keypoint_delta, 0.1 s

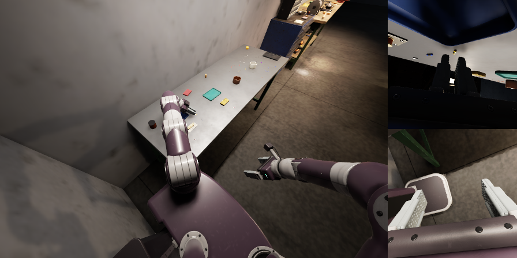R 286 599 205, -26 90 34, 80 0 60, 94. L 0 737 681, 76 65 -1, 2 -1 100, 14. Camera 768, 0 82 58, 100 0 0

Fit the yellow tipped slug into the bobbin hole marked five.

R500500500500500500500500500 L500499499
